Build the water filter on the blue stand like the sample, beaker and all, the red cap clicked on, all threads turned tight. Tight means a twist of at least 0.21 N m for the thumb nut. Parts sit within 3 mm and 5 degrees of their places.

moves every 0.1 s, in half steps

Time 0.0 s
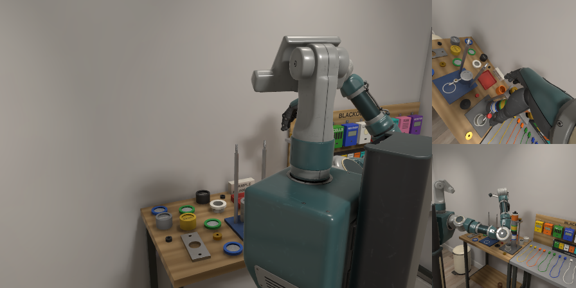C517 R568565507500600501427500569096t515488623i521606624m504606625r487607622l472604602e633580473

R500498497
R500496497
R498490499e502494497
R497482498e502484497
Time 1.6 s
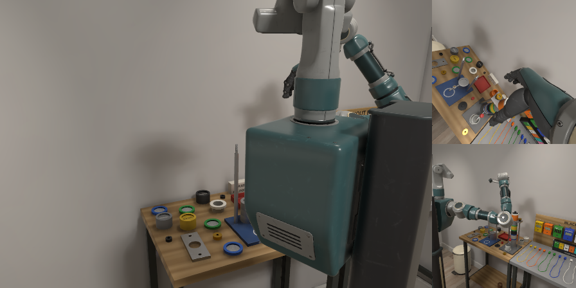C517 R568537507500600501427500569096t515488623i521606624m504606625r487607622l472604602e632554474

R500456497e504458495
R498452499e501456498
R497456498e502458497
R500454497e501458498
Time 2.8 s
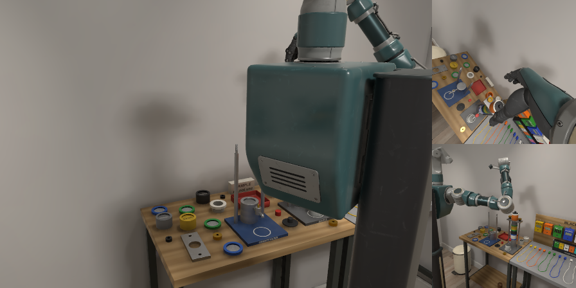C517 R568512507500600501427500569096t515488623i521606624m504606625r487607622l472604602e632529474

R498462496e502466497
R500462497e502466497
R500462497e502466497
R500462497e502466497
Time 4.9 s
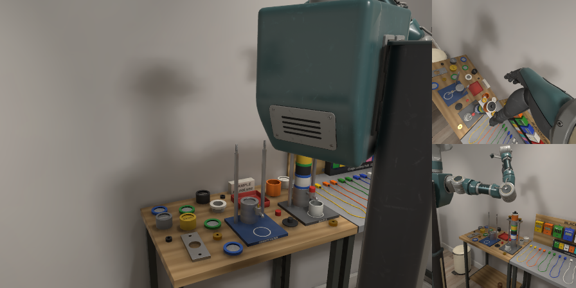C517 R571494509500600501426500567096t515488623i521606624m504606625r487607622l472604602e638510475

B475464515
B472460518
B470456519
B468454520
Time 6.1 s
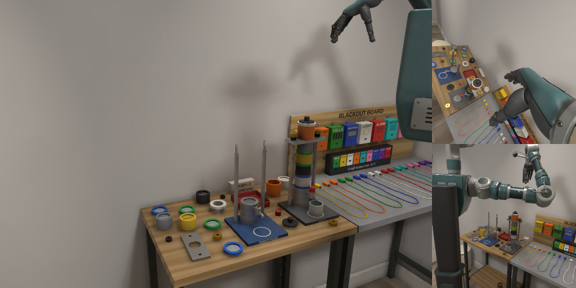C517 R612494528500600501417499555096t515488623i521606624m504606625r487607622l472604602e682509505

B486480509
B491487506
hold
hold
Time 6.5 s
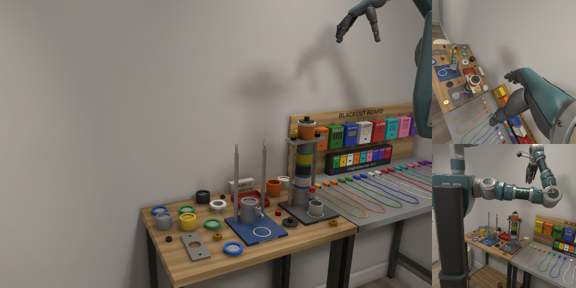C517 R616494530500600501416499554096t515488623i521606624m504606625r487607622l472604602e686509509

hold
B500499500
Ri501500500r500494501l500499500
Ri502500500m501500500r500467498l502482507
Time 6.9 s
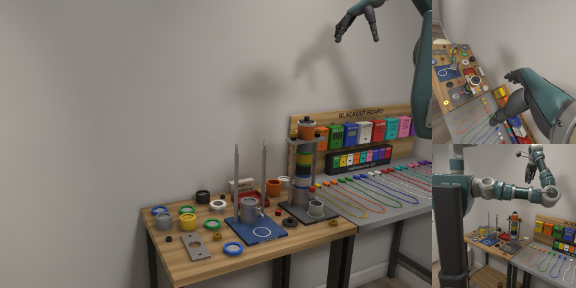C517 R615494530500600501416500554096t515488623i521606624m504606625r487606622l472604602e686510509

Rm502500500r502438474l505451500
Ri502500500m502500500r502444453l507437475
Rr503468451l505456455
Rl503483458
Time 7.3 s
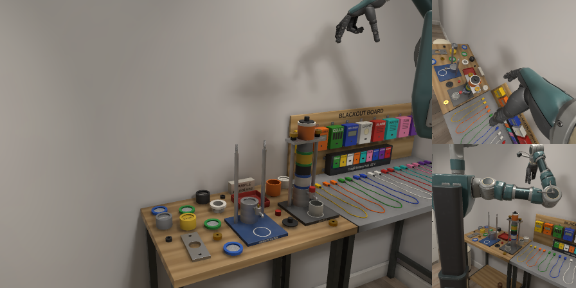C517 R616494530500600501416500554096t515488623i524605624m506606625r490540579l478539582e687510509

Rr500499490l500499479
Rl501500496
R497496498t500502501i500498501m500499500r500501496l501501498
R489486501502504501500t500506502i500496502m500497501l501501497
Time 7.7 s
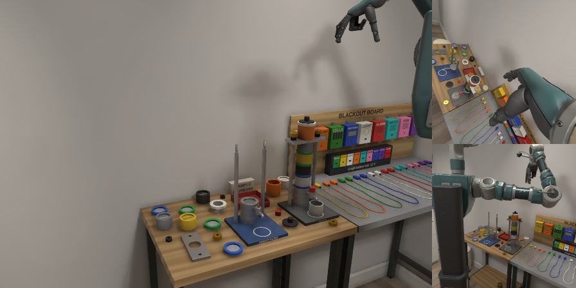C517 R616494531500600501416500554096t515488623i524605624m506606625r490539569l479538562e687509509

R476472504503510505500t500501500i500498500m500499500l500501498e475492519
R461458507507522511500i500501500m500499500e467482525
R444448510513532513500i500503499e462470529
R426450510516542515500t500499500
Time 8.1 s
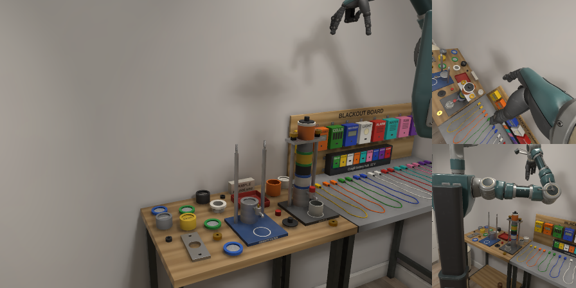C517 R609487533494600505424492564096t515490623i524602626m506604626r490540566l479539560e680505514

R413458510520546516500
R403472510525550517500
R401490506526548515500
R406508497523544513500e447448519
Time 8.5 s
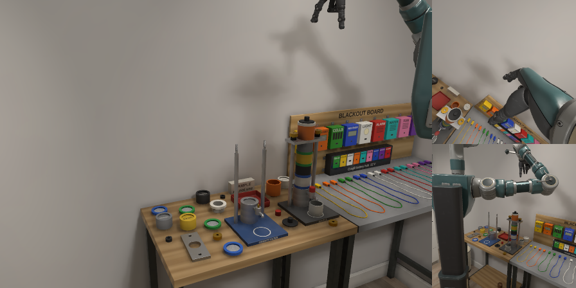C517 R590480536487596524451473583096t515489624i524602626m506604626r490540566l479539560e669494520

R416522487520538510500e448450515
R428532479519534508500e449448510
R442536477516526505500e455454505
R462528480510518503500
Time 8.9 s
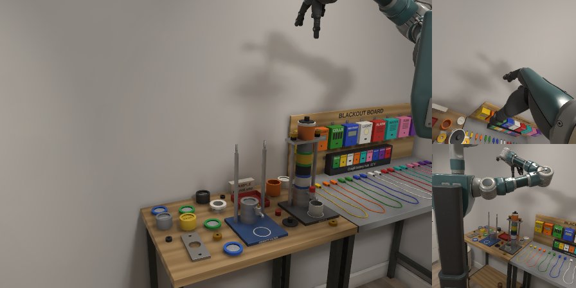C517 R574486534489591539473460588096t515489624i524602626m506604626r490540566l479539560e657483522

R480518487505510504500
R495508493502504501500
hold
hold
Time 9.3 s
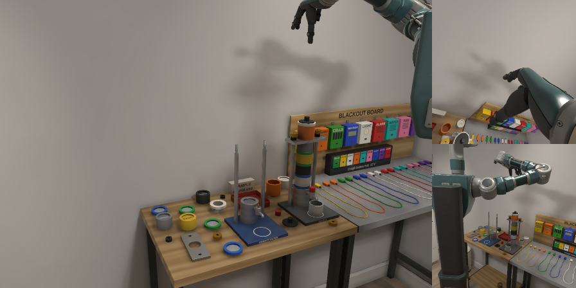C517 R572489533490590542478457588096t515489624i524602626m506604626r490540566l479539560e655480523

hold
hold
hold
R499498494
R499498492
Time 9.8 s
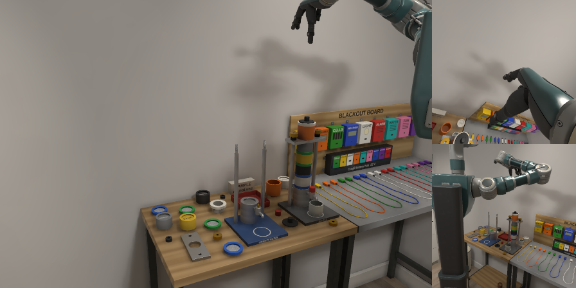C517 R572488533490591541478457588096t515489624i524602626m506604626r490540566l479539560e654480523

hold
R501498493
hold
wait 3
R500498497
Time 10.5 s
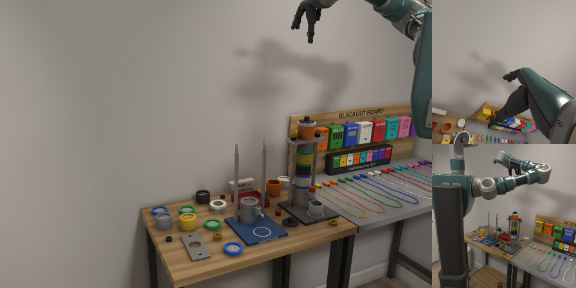C517 R571488532490591541478457588096t515489624i524602626m506604626r490540566l479539560e654480523

R500496500502498501500
R498496503504496501500e515502497
R498494506507494501500e518504496
R497492508509494502500
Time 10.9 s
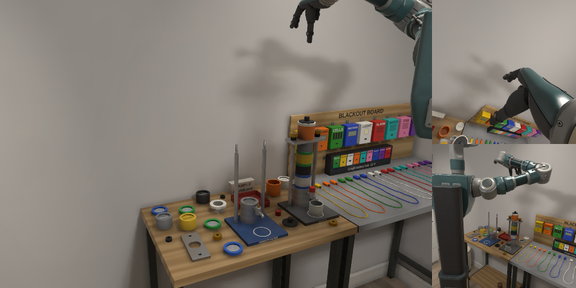C517 R571488534489589544475455586096t515489624i524602626m506604626r490540566l479539560e656480522

R495492509510492503500e521508496
R493492512513490503500e525506494
R492490514515488504500e528510494
R492490517518486504500e531514494
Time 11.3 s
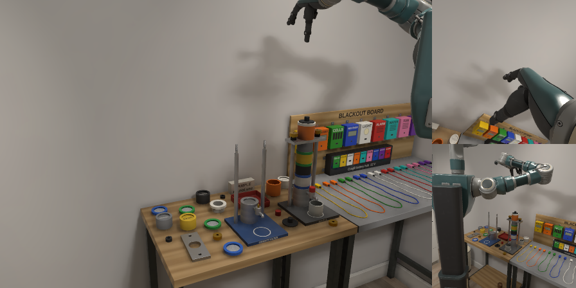C517 R569486538483585551470447579096t515489624i524602626m506604626r490540566l479539560e659480521

R490488515519484502500e532518495
R490488515522482502500e533520493
R487488513522480502500e533522493
R487488510524478501500e533526493
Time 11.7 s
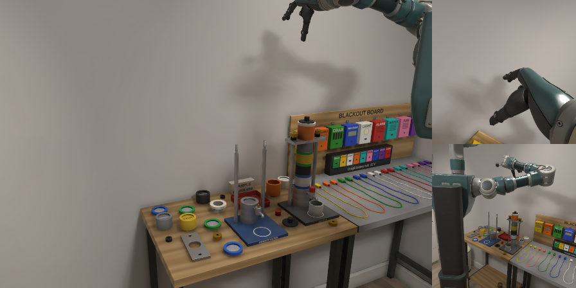C517 R566483542475576560462436566096t515489624i524602626m506604626r490540566l479539560e665483520

R485490506527476501500e533532493
R482492501528472499500e529534492
R478494495530470498500e531538494
R475494490532468498500e527544495
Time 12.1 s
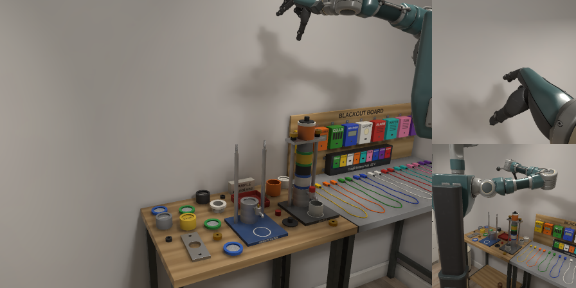C517 R562481543464564568450425544096t515489624i524602626m506604626r490540566l479539560e670487518

R472498483535468497500e522550497
R470498476539466495500e517554498
R465500470543466493500e512558501
R463502466550466491500e506566505
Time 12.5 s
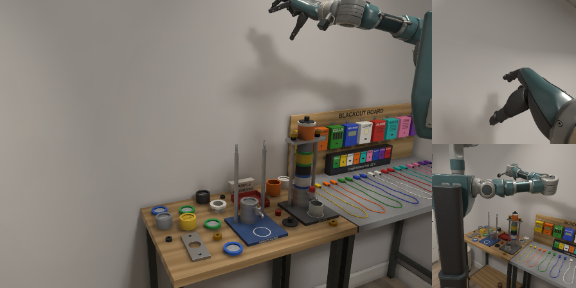C517 R555480539450545574441420508096t515489624i524602625m506604626r490540566l479539560e673495518

R460508466559468490500e498574506
R457508464567470489500e487578507
R451514462577474487500e483580509
R443520453586476484500e469576511
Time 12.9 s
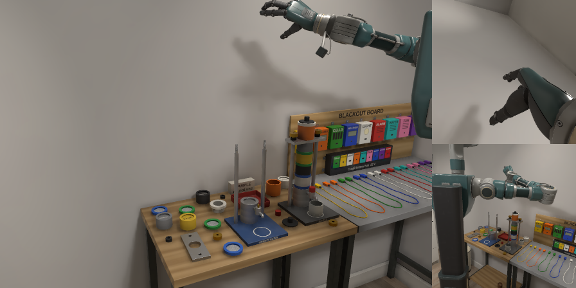C517 R547481533438512578437434460096t515489624i524602626m506604626r490540566l479539560e672509519

R436528442595478483500e461566510
R431538426601478485500e459560511
R429548409605478486500
R429558390610476487500
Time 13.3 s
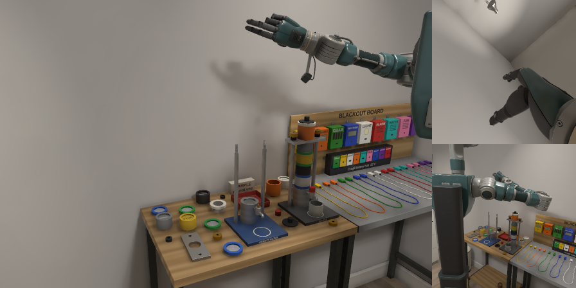C517 R533487517427468561441485421096t515489624i524602625m506604626r490540566l479539560e663521521

R430566376611472488500
R434578364613470492500
R440588356615466496500
R448600352615464499500e425526507
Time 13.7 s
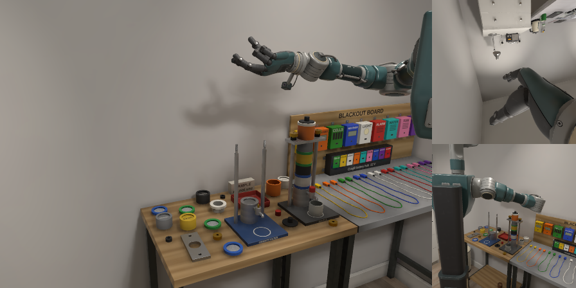C517 R519502488419442507457551426096t515489624i524602625m506604626r490540566l479539560e649528524

R460610357614460501500e425520505
R472620364613458502500e423512503
R484624375613456505500e426502503
R493630393611454508500e426492503
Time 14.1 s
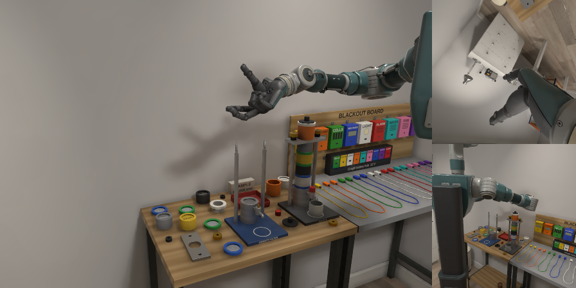C517 R514528460428460444469592475096t515489624i524602625m506604626r490540566l479539560e633531525

R500630413608452509500e428486502
R505628435603450508500e433484501
R511620457599452507500e436478498
R513614477595454506500e438472497
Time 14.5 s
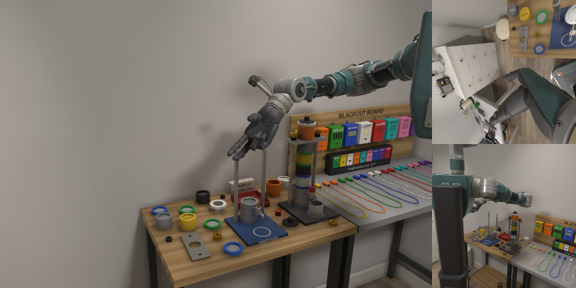C517 R515555447453510412462587530096t515489624i524602625m506604626r490540566l479539560e619528524

R514604496590456505500e442472495
R510592510586458504500e445470495
R507576523579460503500e449470493
R506564531572464503500e457470494
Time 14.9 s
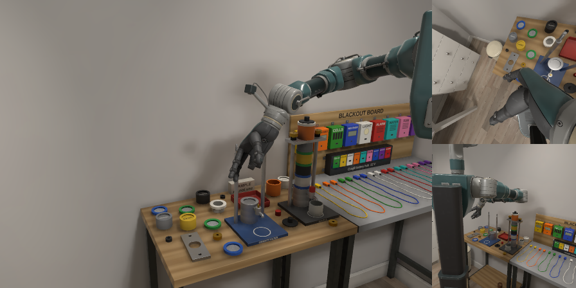C517 R518575450476559423446558561096t515489624i524602625m506604626r490540566l479539560e608522523

R506552535564468502500
R502540537557472502500
R500530536550476501500
R500522533543480501500e477478494
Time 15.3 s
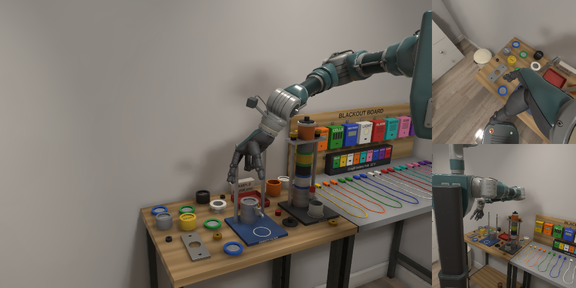C517 R518585459488584447433532567096t515489624i524602625m506604626r490540566l479539560e602518522

R499516527536484500500
R498510522528488499500
R500506513518492499500
R501502506510496500500
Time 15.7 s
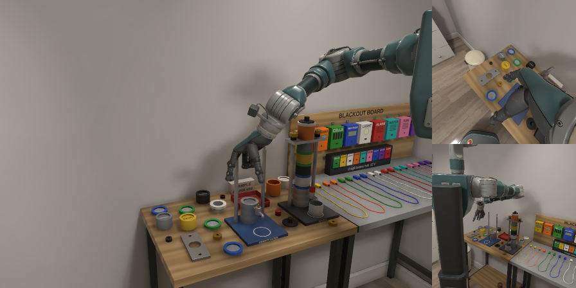C517 R518587464491592462428520566096t515489624i524602625m506604626r490540566l479539560e598515521

R502500501
hold
hold
R489496507t500501501i500501500
R478494515t500506501i500495500m500494500
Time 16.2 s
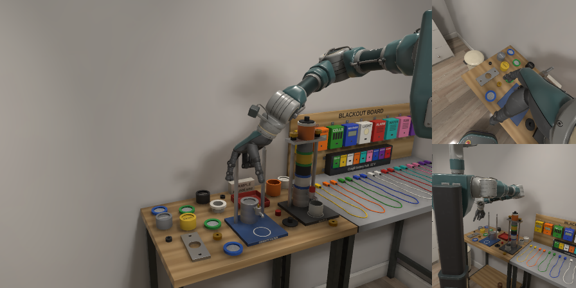C517 R518587465491592463428520566096t515490624i524602625m506604626r490540566l479539560e598515521

R471498521504502498500t500512501i500490500m500489500
R472508516508504496500t500506501i500490500m500489500
R469526506518508494500t500504500i500497500m500496500
R468544498526512490500t500503500i500498500m500496500
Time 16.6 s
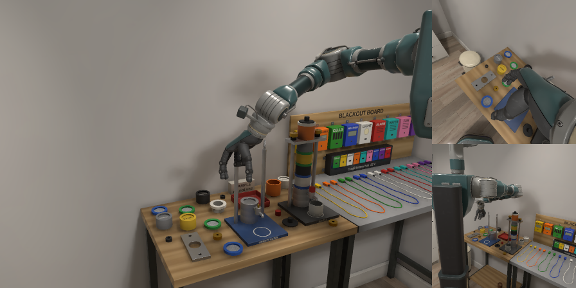C517 R512589469492594468430518569079t515499625i524592626m506593626r490540566l479539560e593515519

R474570487530516485500t500503500
R481592482530516485500t500501500i500501500m501500500
R492612478533518480500t500509500i500496500m500495499r500500499l500500499
R499616476537520478500t500500499i500499500m500499500r501500500l500499500
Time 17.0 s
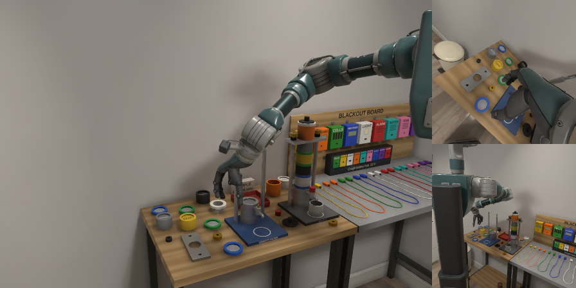C517 R507607467501599488440510579074t515502625i524592626m506591625r490540566l479539560e577524506

R503608474535518479500t500506500i500497500m500496500
R504596475529516482500t500497500i500501500m500502501r500500501l501500500
R509584479517510488500m500501500
R510574480m500502500
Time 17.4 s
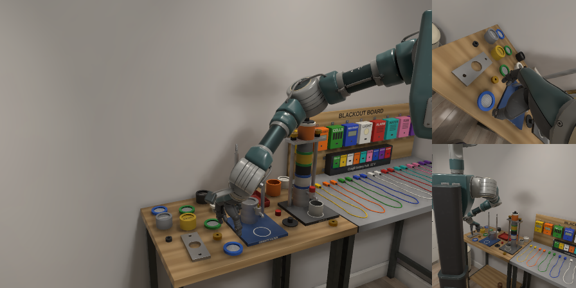C517 R509628463514599506450502587071t515504625i524590626m506590626r490540566l479539559e567537487

R507558488
R505542494
R501520498
hold
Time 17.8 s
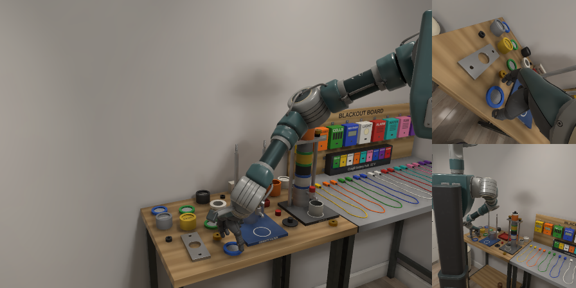C517 R510637462515599507451502587072t515503625i524590626m506591625r490540566l479539559e567543483

R500498497
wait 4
R502500501
hold
hold
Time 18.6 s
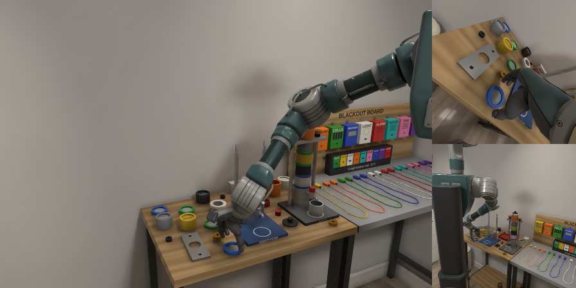C517 R510637463515599507451502587072t515503625i524590626m506591625r490540566l479539559e567543483

hold
R501512496502500501500
R502524494
R504530495
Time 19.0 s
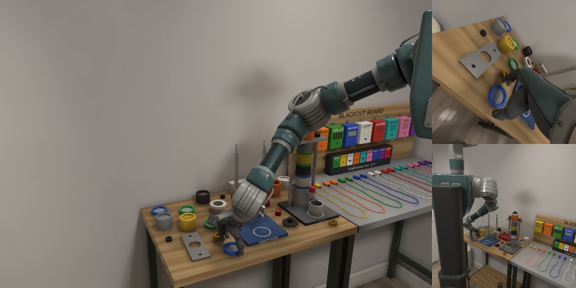C517 R510640462514599507451501587072t515503625i524590626m506591625r490540566l479539559e567544481

R502524497
R501514498
hold
R501500498
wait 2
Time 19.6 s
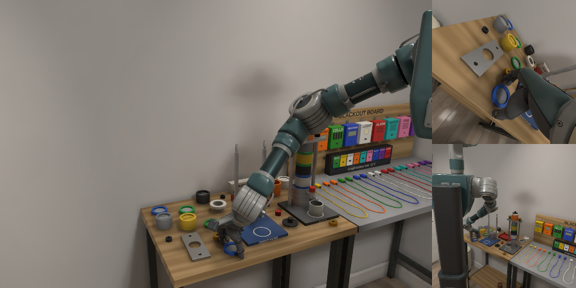C517 R510643462514599507451501587073t515503625i524590626m506591625r490540566l479539559e567546480

Rt500503500i500497500m500495500
hold
Rt500503500m500495500
Rt500503500i500497500m500495500
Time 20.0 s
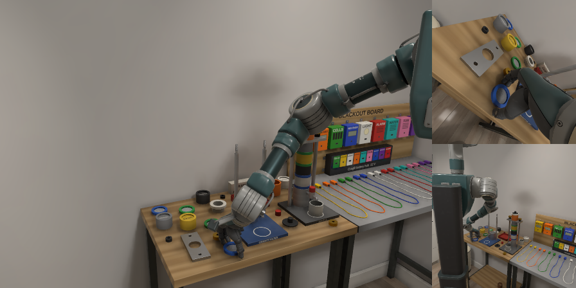C517 R510643462514599507451501587066t515506625i524589626m506586626r490540566l479539559e567546480

Rt500503500i500496500m500495500
Rt500503500m500495500
Rt500503500i500496500m500495500
Rt500503500i500496500m500495500
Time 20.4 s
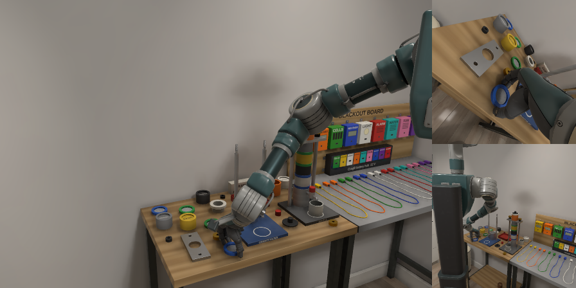C517 R510643462514599507451501587058t515509625i523585626m506580626r490540566l479539559e567546480

Rt500503500i500496500m500495500
Rt500499500i500496500m500500499
Ri500496500
Ri500495500
hold
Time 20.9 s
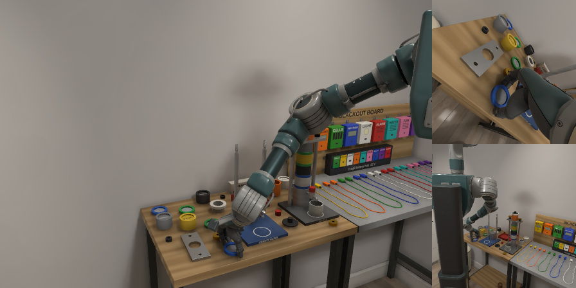C517 R510643462514599507451501587057t515508625i523580626m506579625r490540566l479539559e567546480

Rt500499500i500495500
Ri500495500m500501501
Ri500495500
Ri500494500
Rt500504500i500498500m500498500
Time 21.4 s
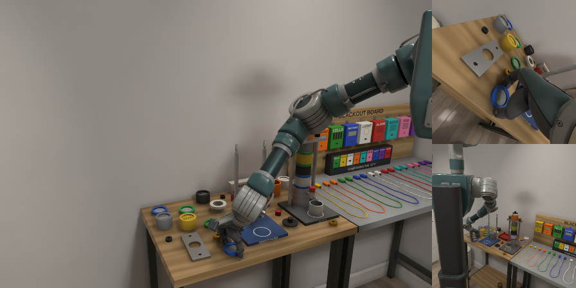C517 R510643462514599507451501587057t515507625i523577626m506580626r490540566l479539559e567546480

Rt500514499i500494499m500493498r500501498l500500498
Rt501523498i499491498m500490497r500500497
R501494498t501523497i499488497m500490497l500500497
R500480497t502524497i499485497m500489498r500500497
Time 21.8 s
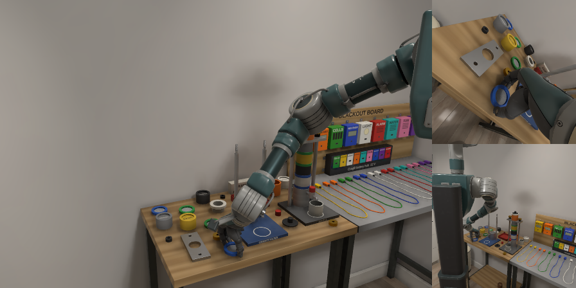C517 R510643462514599507451501587052t515510625i524577625m506577624r490540564l479539557e567546480

R500466500r500500497l501501498
R503458502r500500497l501501498
R515452510r500500497l501501498
R530442521500502500500
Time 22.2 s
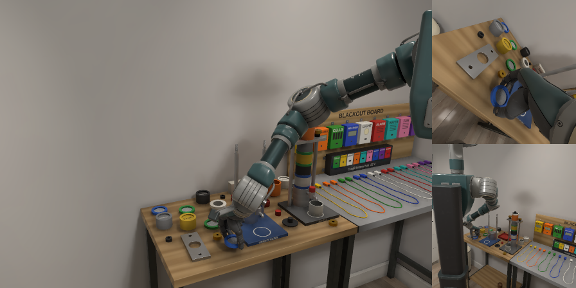C517 R511635463514599507450501587051t515510625i524576625m506576625r490540561l479540555e567541485

R549432538500506500500r500501497l500500498
R566426552500514500500
R576426562498516499500r500501498l500500498
R578434566498514499500
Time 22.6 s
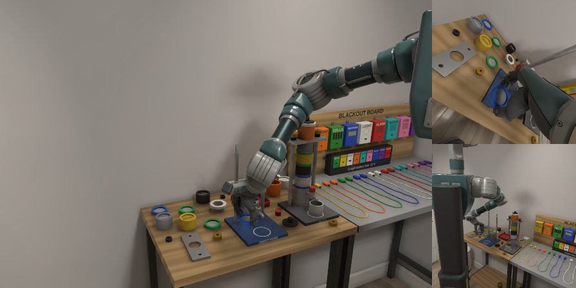C517 R523621473514599506457501590051t515510625i524576625m506576625r490541558l479540552e575531500

R564448568r499501498l500501499
R545466563501504498500
R521484560
R500504558t503525497r500502499l500501499
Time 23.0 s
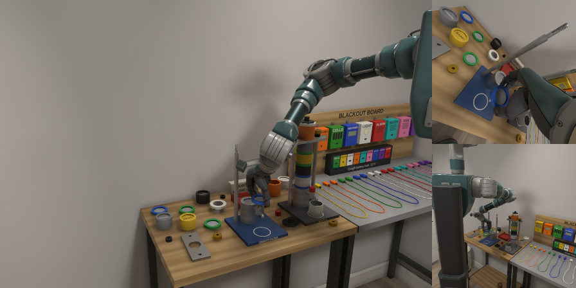C517 R532613486514599505460501592051t515510625i524576625m506576625r490542556l478541551e585524512

R485514557
R480516551
R481516544
R482516539500500500500
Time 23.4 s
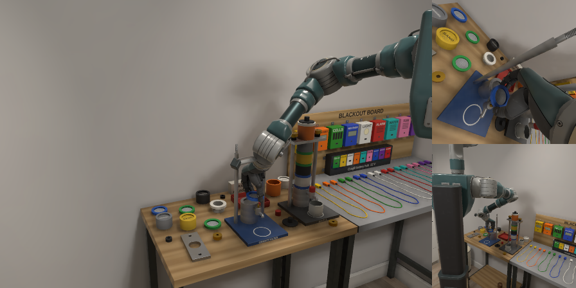C517 R529616497515599505460501592051t516510625i524576625m506576625r490543556l478542551e587523514

R487516533
R490518525
R494516513
hold
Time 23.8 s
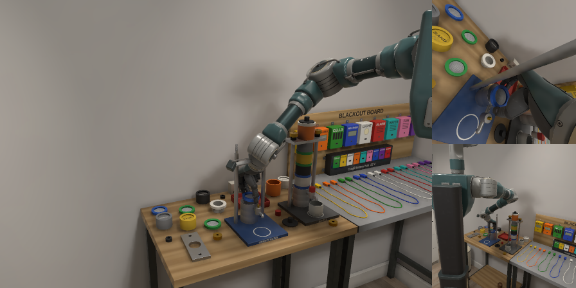C517 R526620503515599505460501592051t516510625i524576625m506576625r490543556l478542550e588525513

R500502497
hold
hold
R498498499
R499498502
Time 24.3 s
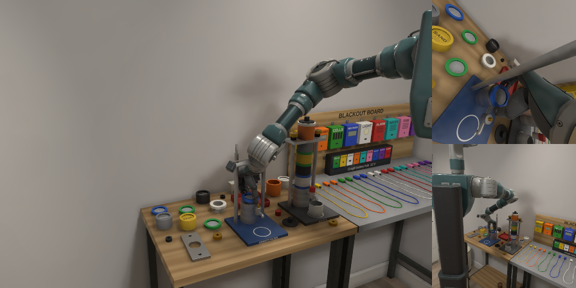C517 R526620503515599505460501592051t516510625i524576625m506576625r490543556l478542550e587525513

R498498503
R499500502
R498504499
R500510497
